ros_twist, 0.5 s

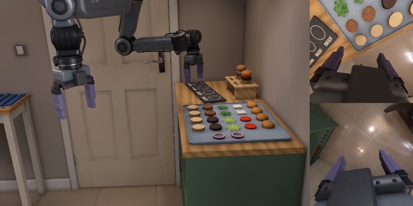R 352 -402 1158, 0 0 -100, 0 -100 0, 94. L 215 415 1041, 2 0 -100, -6 -100 0, 94. Base. Camera 1095 -907 1460, -62 71 -33, 76 64 -6

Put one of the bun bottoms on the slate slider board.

right_twist: {linear: {x: 0.000, y: 0.000, z: 0.000}, angular: {x: 0.00, y: 0.00, z: 0.00}}
right_gripper: {position: 0.094}
left_twist: {linear: {x: -0.022, y: 0.012, z: -0.001}, angular: {x: 0.00, y: 0.03, z: 0.05}}
left_gripper: {position: 0.094}
cmd_vel: {linear: {x: 0.000, y: 0.000}, angular: {z: 0.000}}
